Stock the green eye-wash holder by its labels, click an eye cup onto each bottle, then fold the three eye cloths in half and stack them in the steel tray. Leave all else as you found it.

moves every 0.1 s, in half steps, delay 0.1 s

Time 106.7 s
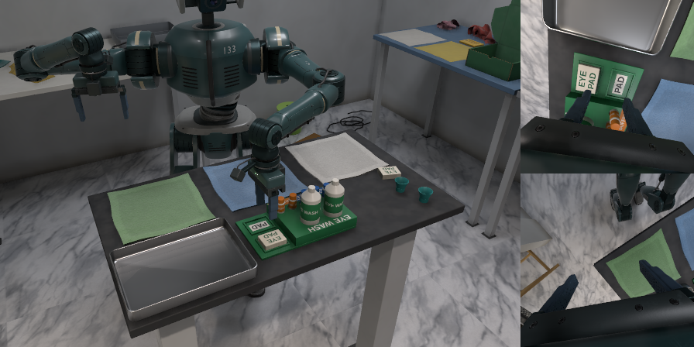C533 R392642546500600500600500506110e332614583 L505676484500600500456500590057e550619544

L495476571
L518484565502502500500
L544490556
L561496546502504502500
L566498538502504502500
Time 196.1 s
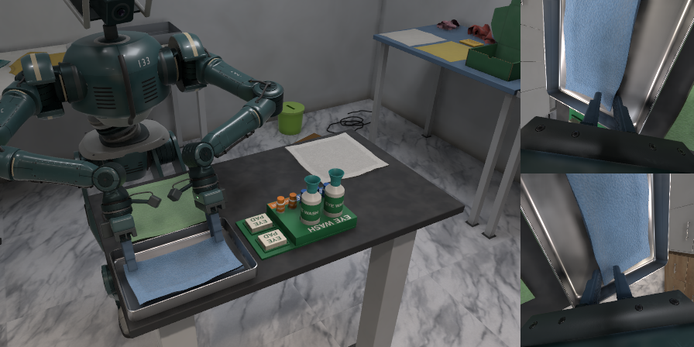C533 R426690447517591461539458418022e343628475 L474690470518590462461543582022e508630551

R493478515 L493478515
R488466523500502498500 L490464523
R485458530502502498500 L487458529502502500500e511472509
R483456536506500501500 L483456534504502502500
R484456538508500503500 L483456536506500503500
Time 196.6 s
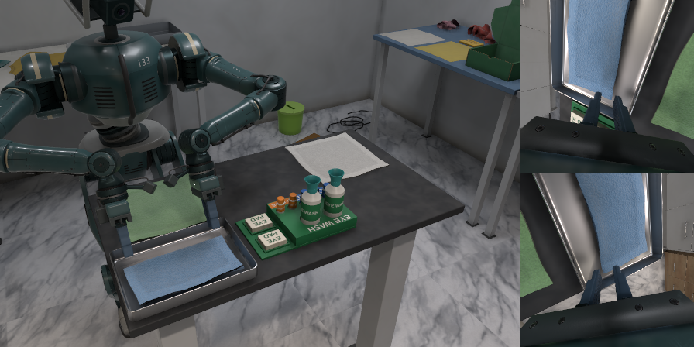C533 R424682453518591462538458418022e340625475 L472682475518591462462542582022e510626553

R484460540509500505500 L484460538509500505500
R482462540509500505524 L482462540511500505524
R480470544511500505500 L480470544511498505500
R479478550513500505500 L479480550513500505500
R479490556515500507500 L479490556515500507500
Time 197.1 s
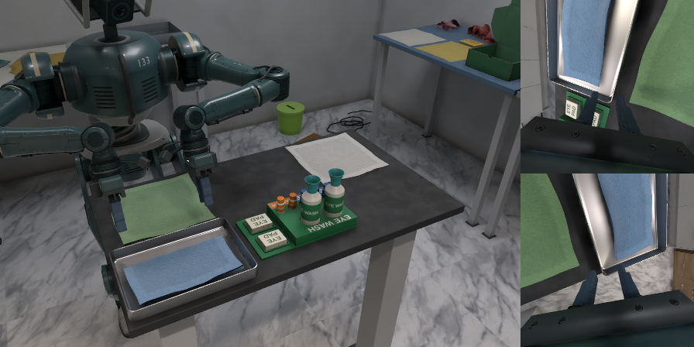C533 R418672464514594470540467415041e336619475 L467672487514594470460533585038e512621556

R477498556515500507500 L479496556515500507500
R477500556513500507500 L477500556515500507500
R479500558513500507500e496492500 L477502558515500507500e502500504
R479500558515500507500 L479502558515500507500e507498509
R477500558515500507500 L479500558513500507500
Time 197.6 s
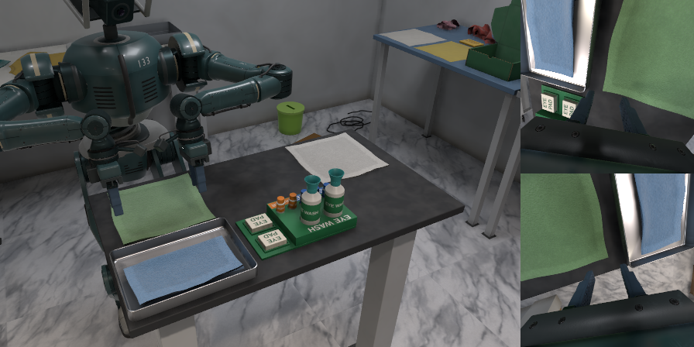C533 R413671479509598482541480411046e334618476 L461671502508598483458519589046e514620559

R477502558515498507500 L477500558513500507500
R479502558515500507500 L477500558515500507500
R479500558515500507500 L479500558515500507500
R479500558513500507500 L479500556515500505500
R482500546511500507500 L482500546513500505500
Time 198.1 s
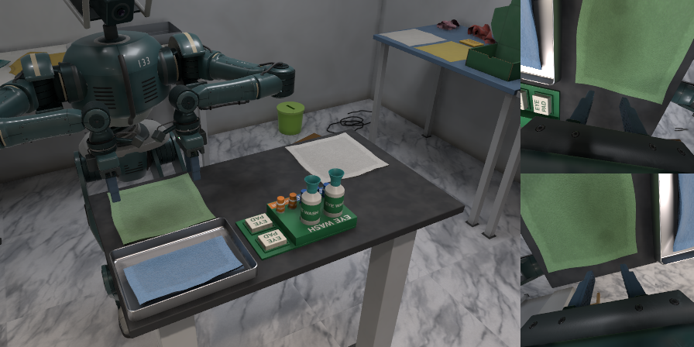C533 R406671495503600495542494410046e333618476 L455671518502600495458506590046e516620562

R487500531509500505500 L487500531508500503500
R494500517 L494502517504500502500
R499500506502500500500
hold
hold
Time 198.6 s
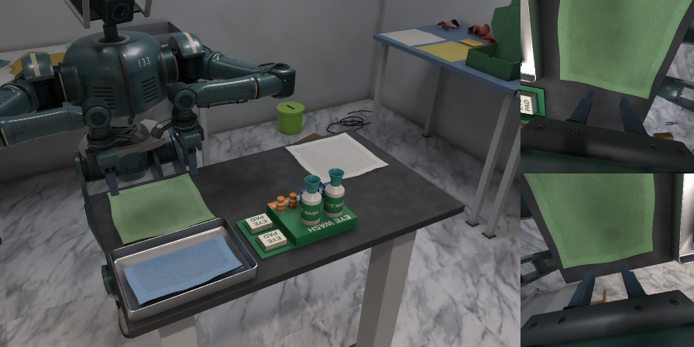C533 R404671501500600500542500409046e334619476 L452671524500600500458500591046e517621562

R500500500
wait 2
R500510500 L500510500
R500522500 L500522500
R500536502 L500534500
R500546502 L502544500
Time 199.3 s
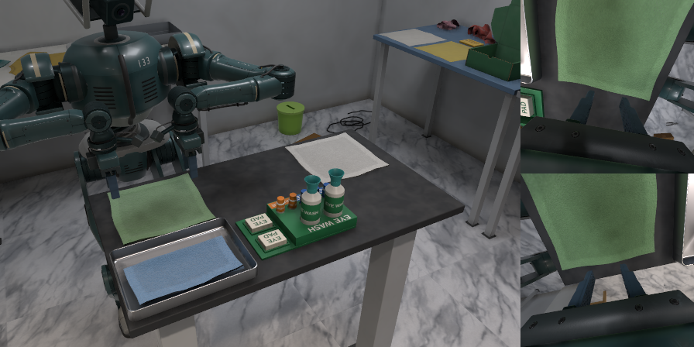C533 R404675501500600500542500409046e334620476 L452674524500600500458500591046e517622562

R500548502 L502548502
R500548500 L500548500
R500550502 L500548500
R500548502 L500548500500498502500
R500538502e504514502 L502538500
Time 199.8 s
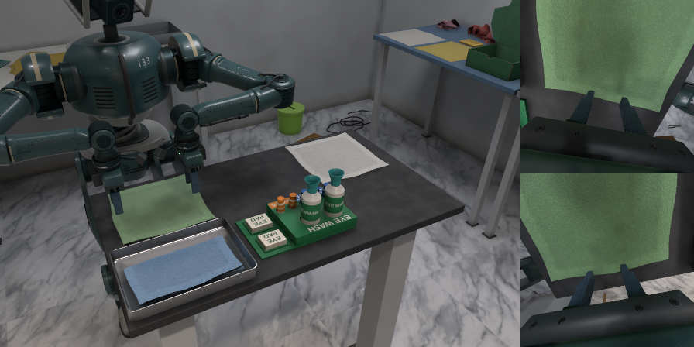C533 R404688502500600500542500409046e334627476 L453687524500600500457500590046e516629563

R498528500e502508502 L502526502
R498514500 L500514502
hold
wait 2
L500500500
R500504500 L500504500
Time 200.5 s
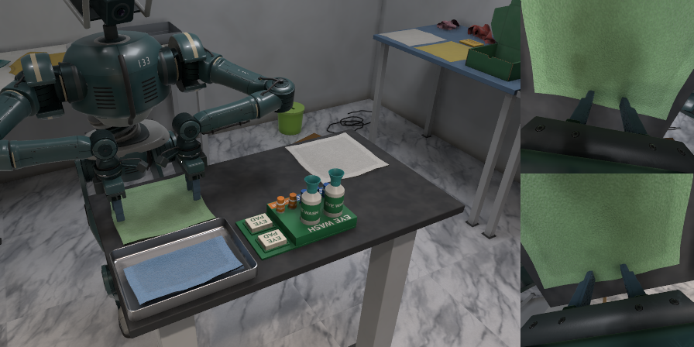C533 R404693502500600500543500409046e334629476 L453692524500600500457500590046e516632564

R500506500 L500506500
R500506500 L500506498
R500506500 L500506498
R500506500 L500506500
R500506500 L500506500
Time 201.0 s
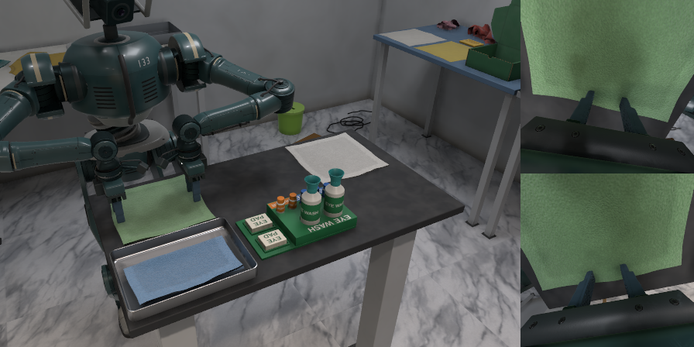C533 R404694502500600500543500409046e334630476 L453694524500600500457500590047e516633564

L500506500
hold
L500506500
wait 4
R500506500500500502494 L500506500500500500494
hold
R500504500
R500504500
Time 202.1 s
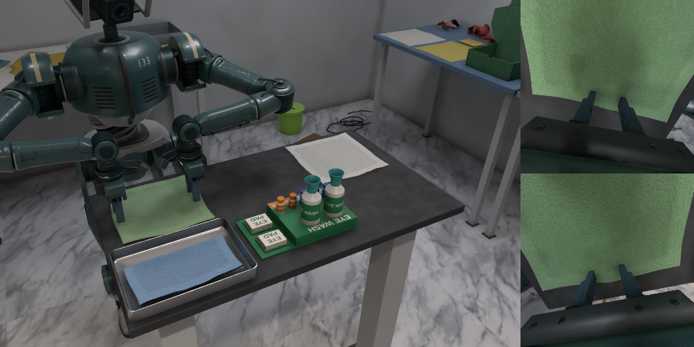C533 R404694502500600500543500410041e334630476 L453694524500600500457500590041e516633564

R500506500500500500495 L502504500500500500495
hold
hold
L502506500
R500504500502500500494 L502506500500500500494
hold
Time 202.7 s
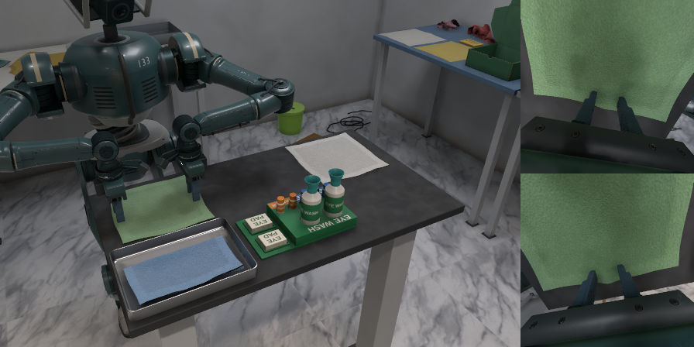C533 R404694502500600499543499410037e334630476 L453694524500600500457500590037e516633564

hold
R498506500
R498506500500500500495 L502506500500500498495
hold
hold
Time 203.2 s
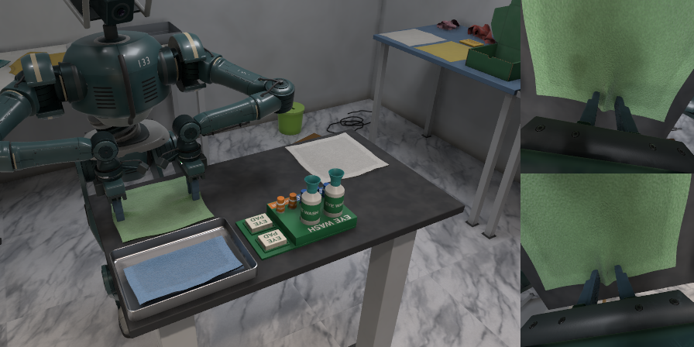C533 R404694502501600500543499410028e334630476 L453694524500600500457500590028e516633564

hold
R500506500502500502494 L502506500500500500494
hold
hold
R500506500500500500500
R500504500500500500495 L502506500500500500494
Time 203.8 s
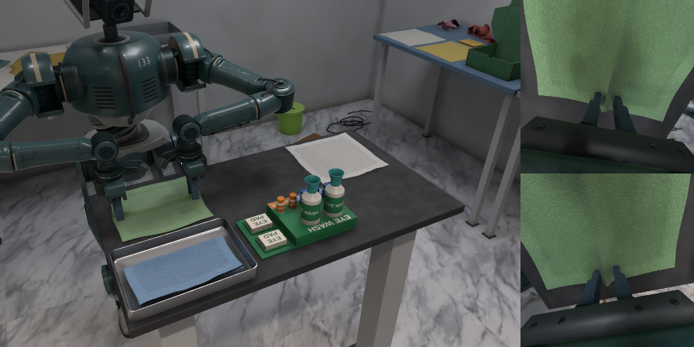C533 R404694502500600500543500410022e334630476 L453694524500600499457500590023e516633564

hold
R498506500
hold
R498506500500500500495 L502506500502500500495
hold
hold
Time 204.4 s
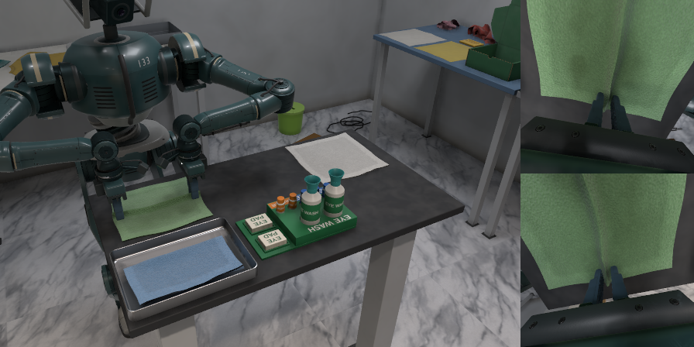C533 R404694502501600500543499410014e334630476 L453694524499600500457500590014e516633564

hold
R498506500502500502495 L500506500500498498495
hold
L500506500500500500500
hold
R500506500500500500497 L500506500500500500497
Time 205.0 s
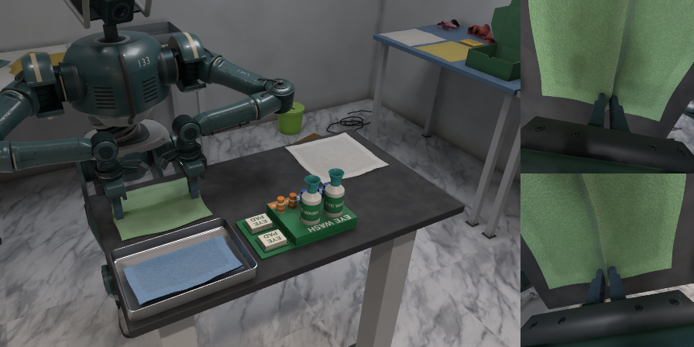C533 R404694502500600500543500410010e334630476 L453694524500600500457500590010e516633564

R500506500500500500497
hold
hold
hold
hold
hold
hold
hold
hold
hold
R500504500
hold
R500506498
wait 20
R500504498
hold
R500506498
hold
hold
hold
hold
L500508502
hold
L500506502
hold
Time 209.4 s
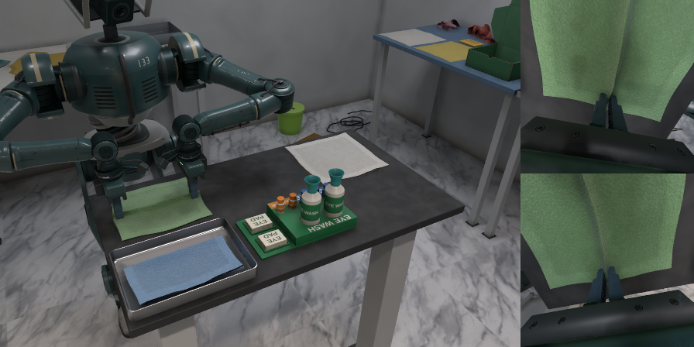C533 R404694502500600500543500410007e334630476 L453694524500600499457501590006e516633564

hold
hold
hold
R500504498
hold
hold
R500506500
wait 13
R500496498 L500498502
R500486498 L500490502
R500474500 L500476502502500500490
R500464500 L500464500
R500460500 L500460500
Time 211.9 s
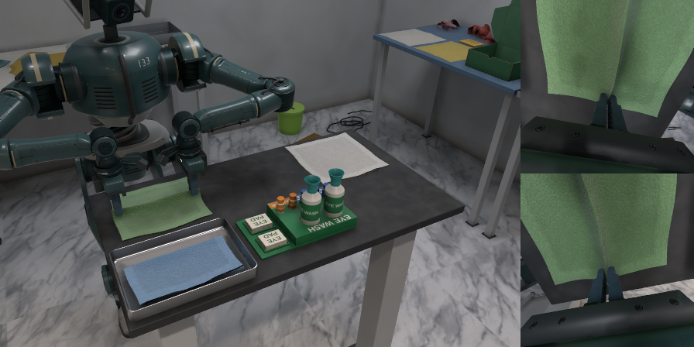C533 R404689502500600500543500410006e334628476 L453689524500600500457500590005e517631564

R500460500 L500460500
R500462500 L500460500
R500462500 L500462500
R500462500 L500462500
R500460500 L500462502
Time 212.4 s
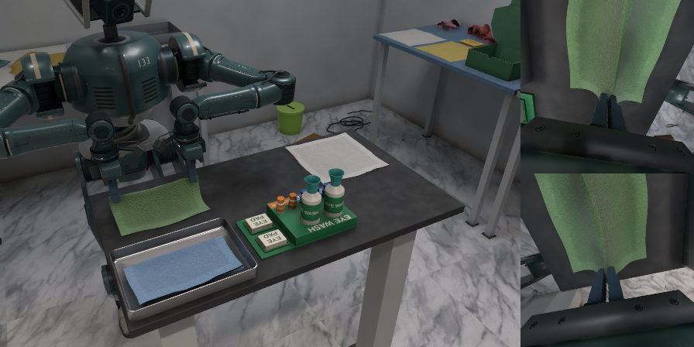C533 R404679502500600500543500410006e334624476 L453679524500600500457500590005e517627563

R500460500 L500460500
R500462500 L502462500
R500462500 L500462500
R502460500 L500462500
R502460498 L500460500
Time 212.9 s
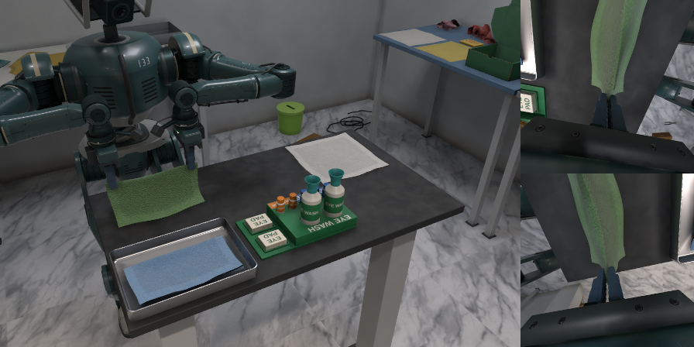C533 R404669502500600500543500410006e334618476 L453668524500600500457500590005e517621563

R500460498 L500460500
R500462500 L500462500
R500462500e502474502 L500462500502500500500
R500462500 L500460500
R500462500 L500462500
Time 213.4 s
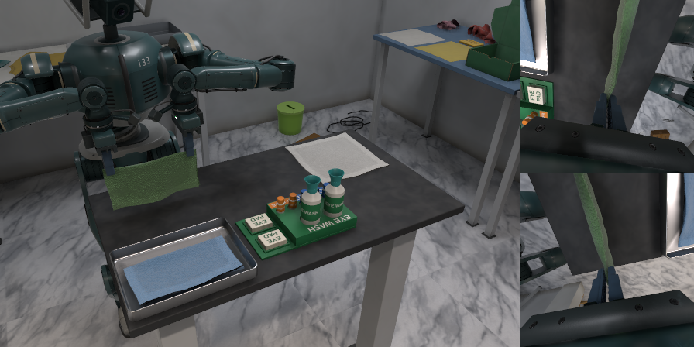C533 R404658502500600500543500410006e335613476 L453658524500600501457499590005e516616562

R500468500 L500470500
R500478500502500502500 L500478500
R500488500 L500488500
hold
hold
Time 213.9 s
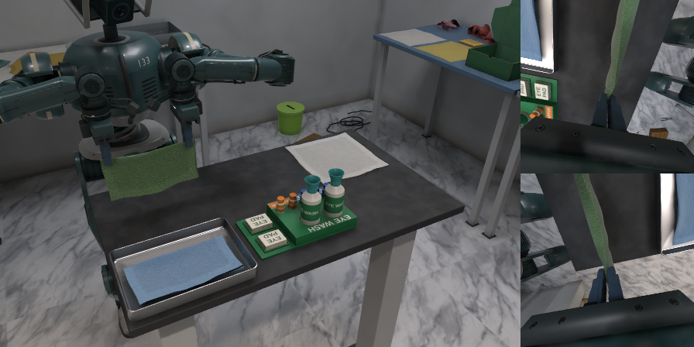C533 R404652502499600501543501410006e335609476 L453651524500600501457499590005e516612561

hold
hold
hold
hold
hold
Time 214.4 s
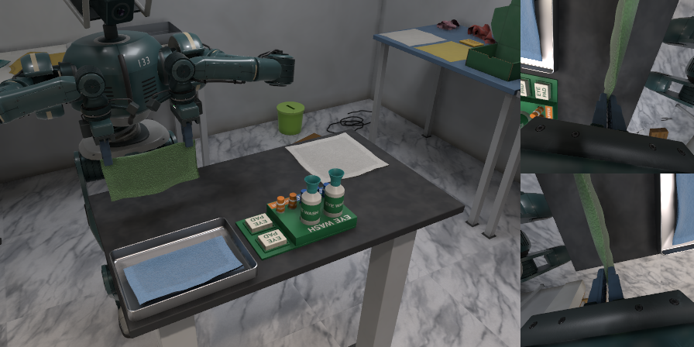C533 R404652502499600501543501410006e335609476 L453651524500600501457499590005e516612561

hold
hold
hold
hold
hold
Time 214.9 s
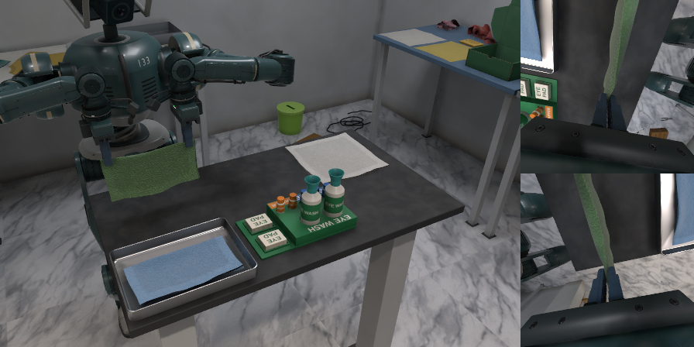C533 R404652502499600501543501410006e335609476 L453651524500600501457499590005e516612561

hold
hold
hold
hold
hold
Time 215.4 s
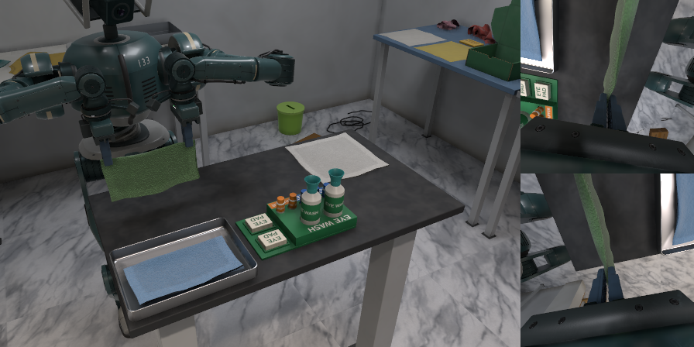C533 R404652502499600501543501410006e335609476 L453651524500600501457499590005e516612561

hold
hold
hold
R505500487498500498500 L505500489498500498500
R510502475496500498500 L510502477496500498500
R514502462494502499500 L516502462494500497500
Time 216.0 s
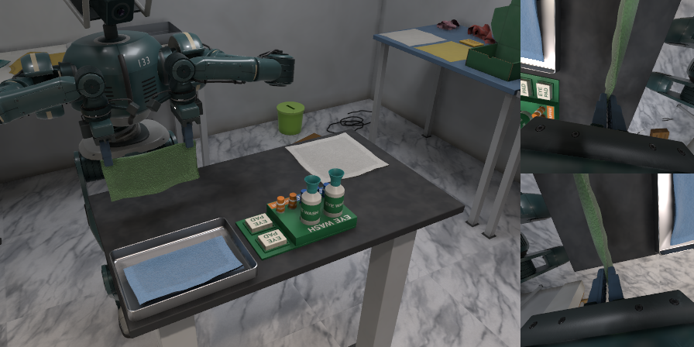C533 R405652500500600499543499410006e335609476 L453651523500600500457500590005e516612561

R520502454494500497500 L521502452494500497500e495494494
R521502450493500495500 L521502448494500497500
R521502448491500495500 L521502448492500497500
R521502446492500497500 L523502448489500495500
R523502448492500497500 L523502448491500495500
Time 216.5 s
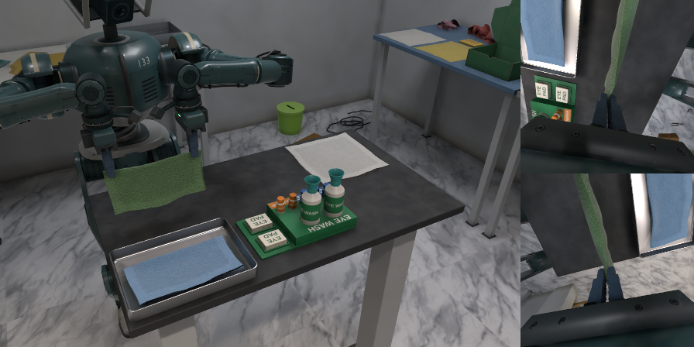C533 R411652487503600493542492410006e336610476 L459652510503600494457507590005e514612560

R523502448492500497500 L521502448492500497500
R521502448492500497500 L521502448492500497500
R521502448491500495500 L523500448491500495500
R521502448491500495500 L523500448489500495500
R521500448492500497500 L521500448490500497500
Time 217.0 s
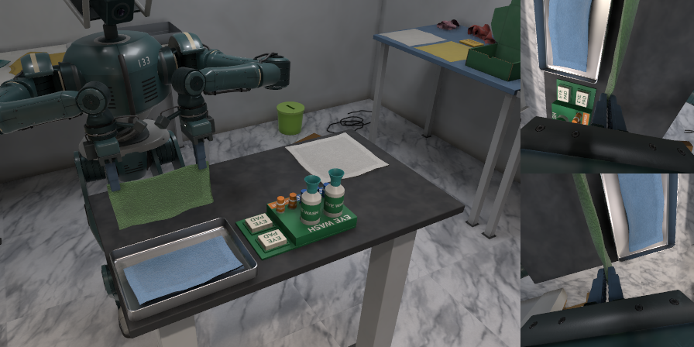C533 R417653473507599486542485411006e339611475 L465652496507599487458515590005e512612556

R523500448492500497500 L521502448492500497500
R523502448491500495500 L523502448491500495500
R521502448491500495500e512494501 L521502448491500495500
R521500448491500495500 L521500448492500497500
R521500448492500497500 L523500448492500497500
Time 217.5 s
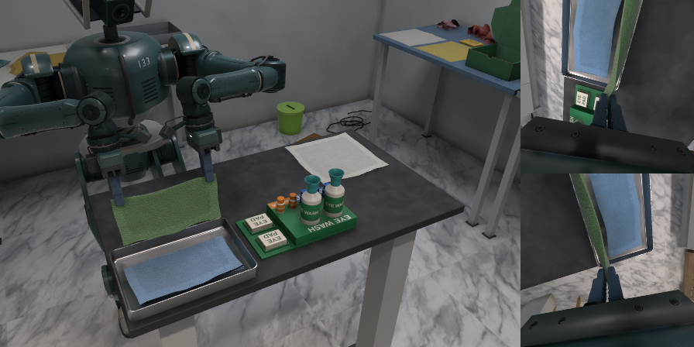C533 R423654458510597479541477412006e343611475 L471653481510597480458522588005e509613552

R521500448492500497500 L521500448489500495500
R521502448491500495500 L521502448489500495500
R523502450491500495500 L521500448492500497500
R523502450492502497500 L523500448492500497500
R521502448492500497500 L523502448491500495500
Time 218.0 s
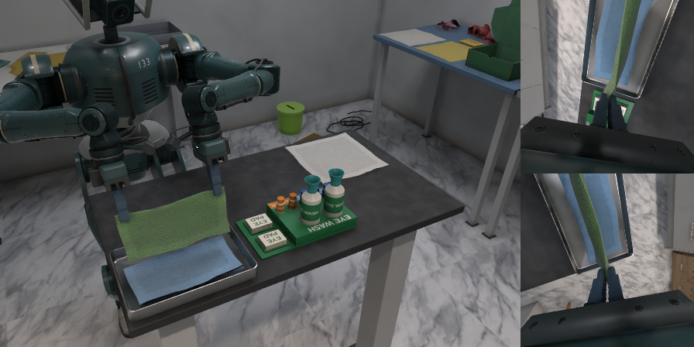C533 R429654444513595472541469414006e348611475 L477653467513595473459530586005e505613548

R521502448491500495500 L521502448491500495500
R521502448491500495500 L521500448489500495500
R521500450492500497500 L521500448490500497500
R523500448492500497500 L523500448492500497500
R521500448491500495500 L521500450491500495500
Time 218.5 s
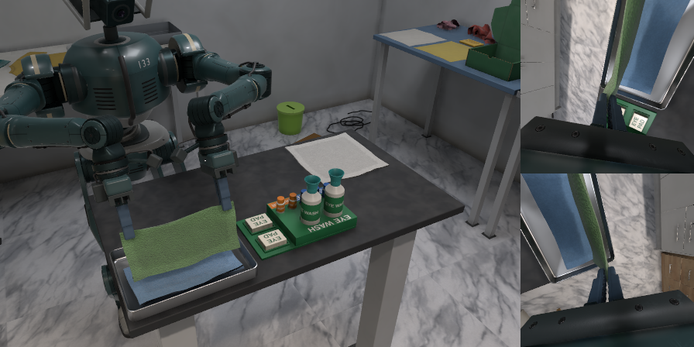C533 R435654429516592465539461417006e357612475 L484654452517592466460538583004e497614541

R516502458 L516500458
R511500473496500496500 L511500471494500497500
R507500485496500498500 L507498485
L504500496
hold
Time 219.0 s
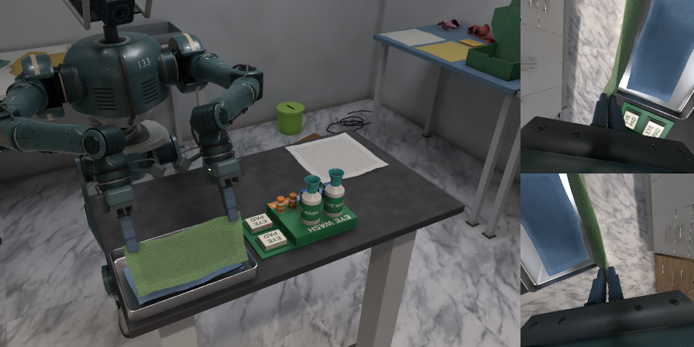C533 R438654422518591462539458418006e361613476 L486654445519591462461542582004e493614538

L500500500
hold
hold
hold
hold
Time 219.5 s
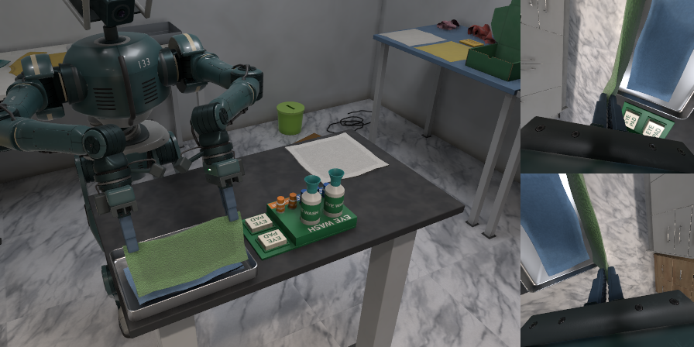C533 R438654422518591462539457418006e361613476 L486654445519591462461542582004e493614538

R500504500 L500504500
R500510500 L500510500
R500516500 L500516500
R500520500 L500520500
R500520502 L500522500500502500500
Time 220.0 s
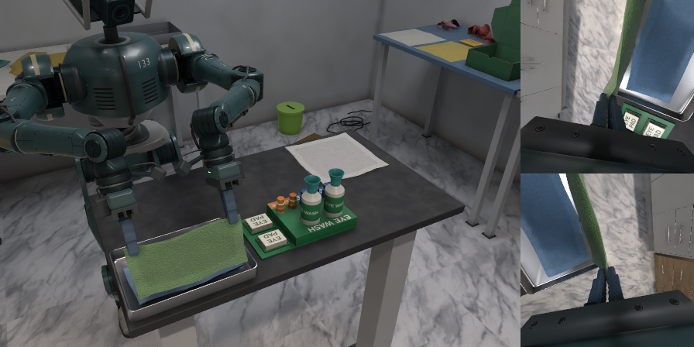C533 R438657422518591462539457418006e361614476 L486656445519591462461542582004e494615538

R500520502 L498522500
R498522502 L498520502
R496522504 L497520506498500500500
R495518509 L497520508
R495516513 L495518513
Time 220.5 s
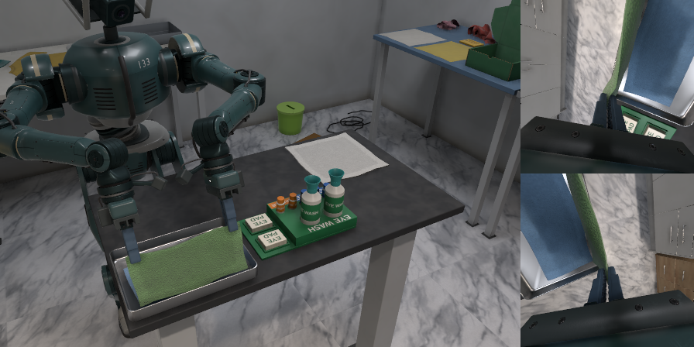C533 R438663423519591462539457418006e360617476 L486662446518590461462543582004e495618539

R493516515 L493514515
R491516515 L493514515
R491512515 L491514515
R491512515 L492512517
R494512517500500502500 L494512517
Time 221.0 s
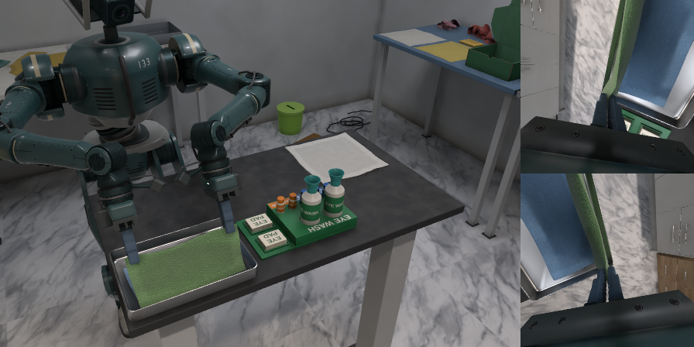C533 R436667427519590462539457418006e356618475 L484666450518590461462543582004e498620541

R494512517 L494512517
R492510517 L494512517
R491512515 L492512517
R493514515 L491514515
R493514515 L493514515
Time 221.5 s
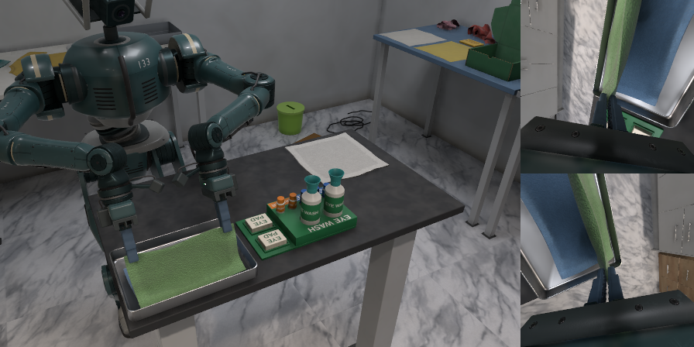C533 R434670431518591462539458418006e352619475 L482669454518590461462543582004e501621544

R491514515 L493514515
R493514515 L493514515
R495512513 L495512513
R497508508 L497508508
R496504504
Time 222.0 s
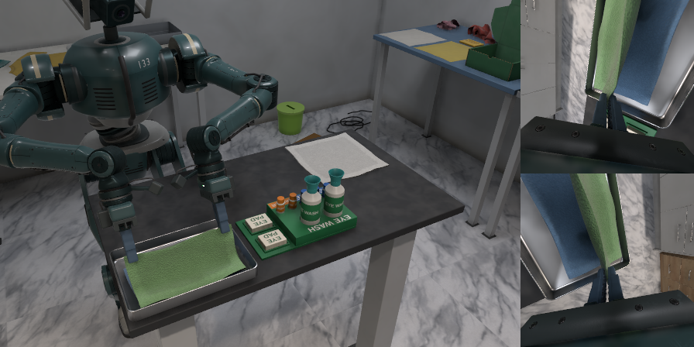C533 R432673435518591462539458418006e349621474 L480673458518590461461543582004e504623546

hold
hold
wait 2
R498500502 L498502504
R497504506 L497504508
R493506513 L493506515
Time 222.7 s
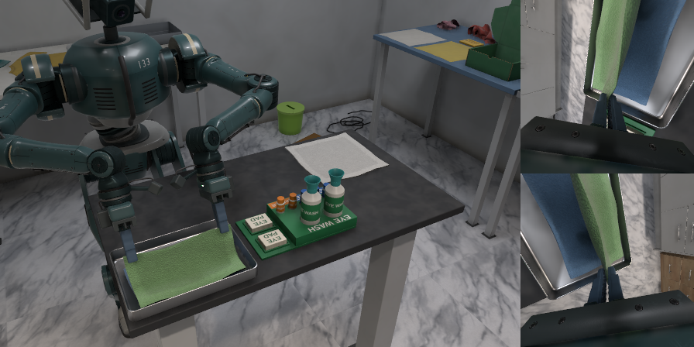C533 R431674436518591462539458418006e349621474 L480673459518590461462543582004e504623546

R492508517 L492508517
R492510519 L492510517
R492512517 L492510517500498502500
R491512515 L492512517
R493514515 L494514517
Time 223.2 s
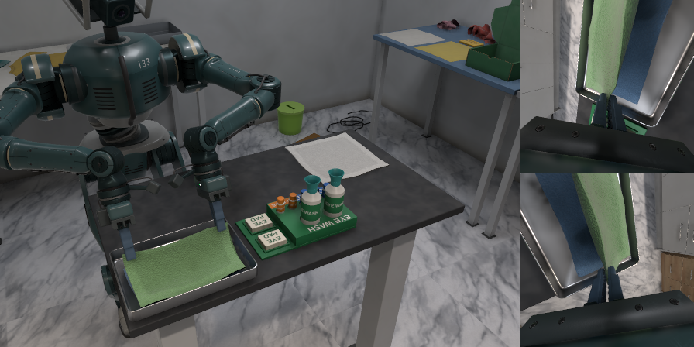C533 R429676440518591462539458418006e346622474 L477676463518591462461542582004e506624548

R493516513 L493516515
R493518513 L495518513
R493518511 L495518511
R495518511 L495518511
R495518511 L493518513
